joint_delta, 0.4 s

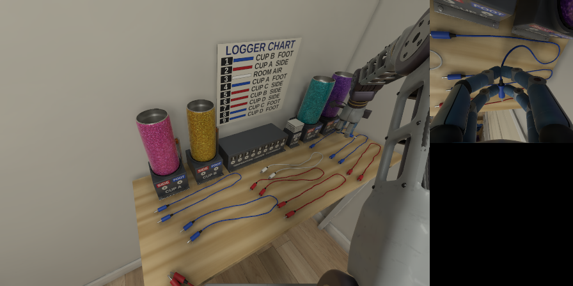R joints 30 45 75 -12 48 27, 917 -398 88, 12 -24 -96, 63 -73 26, 0, tips 18 -6 144, 18 5 145, -18 11 146, -18 -11 146. Torso joints 353. Base. Head 0 39. Camera 317 190 515, 77 0 -64, 0 -100 0

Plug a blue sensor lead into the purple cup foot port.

R498501529405416091500t500515492i500477486m500472484r500529484 B500500500 E499500
